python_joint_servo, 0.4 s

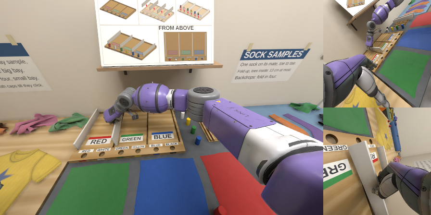R joints 108 23 -89 68 80 -40 -51, 685 -28 79, 54 -15 -83, 9 99 -13, 2, tips 17 38 124, 22 56 125, 5 54 125, -11 48 120. L joints 56 99 -26 123 114 -53 -27, 400 300 202, 0 0 -100, -64 77 0, 96, tips 15 12 123, 21 -106 124, 4 -106 125, -13 -107 122. Torso joints 398. Base. Head -28 36. Camera 174 -41 494, 71 -38 -59, -47 -88 0
right.servo_j([1.876, 0.399, -1.560, 1.195, 1.390, -0.702, -0.894])
right.gripper.move(0.002)
right.move_thumb(0.017, 0.038, 0.124)
right.move_index(0.022, 0.056, 0.125)
right.move_middle(0.005, 0.054, 0.125)
right.move_ring(-0.011, 0.048, 0.120)
left.servo_j([0.985, 1.733, -0.449, 2.146, 1.992, -0.931, -0.476])
left.gripper.move(0.096)
left.move_thumb(0.015, 0.012, 0.123)
left.move_index(0.021, -0.106, 0.124)
left.move_middle(0.004, -0.106, 0.125)
left.move_ring(-0.013, -0.107, 0.122)
torso.move(0.398)
base.move(0.000, 0.000, 0.000)
head.move(-0.487, 0.630)

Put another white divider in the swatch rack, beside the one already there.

right.servo_j([1.852, 0.425, -1.561, 1.238, 1.303, -0.629, -0.791])
right.gripper.move(0.000)
right.move_thumb(0.011, 0.067, 0.109)
right.move_index(0.020, 0.037, 0.116)
right.move_middle(0.005, 0.044, 0.120)
right.move_ring(-0.010, 0.041, 0.116)
